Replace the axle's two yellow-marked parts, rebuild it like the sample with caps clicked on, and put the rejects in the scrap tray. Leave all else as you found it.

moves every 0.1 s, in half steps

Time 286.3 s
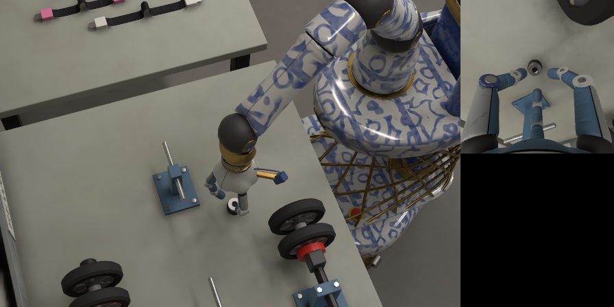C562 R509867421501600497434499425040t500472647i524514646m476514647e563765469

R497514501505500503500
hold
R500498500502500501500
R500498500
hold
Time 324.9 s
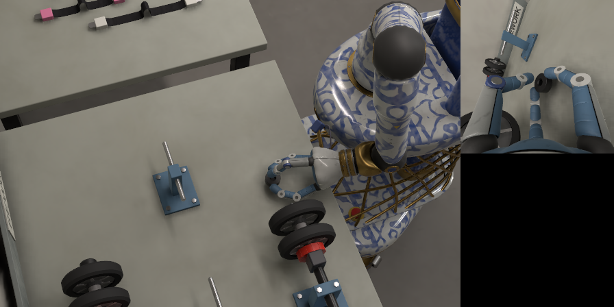C562 R531874437406533494533594502026t500485643i523508645m478507645e578774449

R497498501501500484500
R498498499502500485500
R497498501502500485500
R497498501501500484500
R497496501501500484500
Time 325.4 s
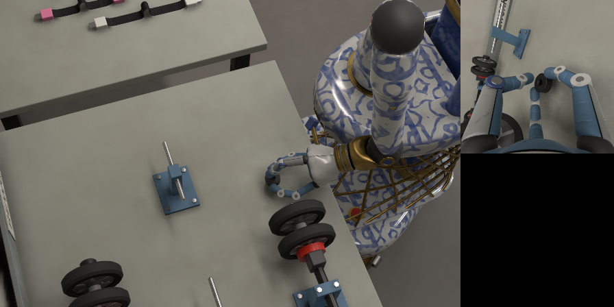C562 R531874437412547494546588503026t500485643i523508645m478507645e577766458

R498498499501500484500
R498498499501500484500
R497498501501500484500
R497498501501500484500
R497498501501500484500
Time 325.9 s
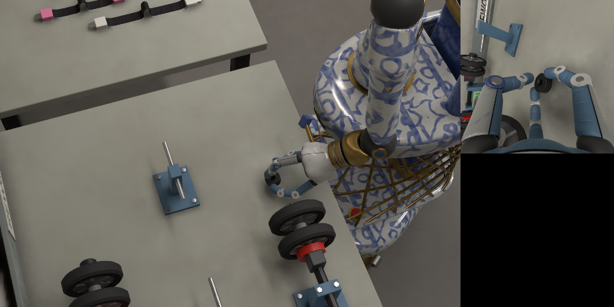C562 R530874436420559495559581504026t500485643i523508645m478507645e576761467

R497498501501500484500
R497498501501500484500
R497498501501500484500
R497498501501500484500
R497500501502500485500
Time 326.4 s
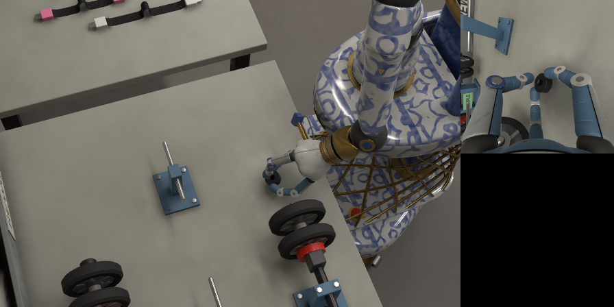C562 R530874437429570495570571505026t500485643i523508645m478507645e577756474

R496500500502500485500
R497498501501500484500
R497498501499500486500i488498496
R497498501499500486500
R496500500501500484500
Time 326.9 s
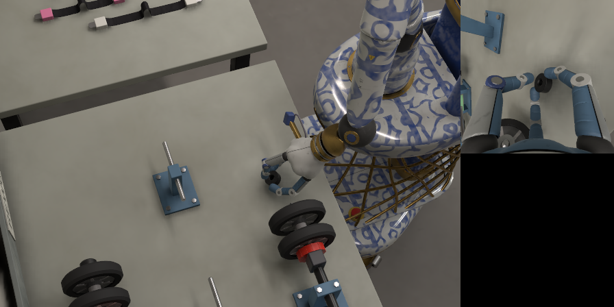C562 R530874437439579496579562505026t500485643i523508645m478507645e577754480

R497500501501500484500
R497500501501500484500
R497498501501500484500
R498498499502500485500
R498500499502500485500
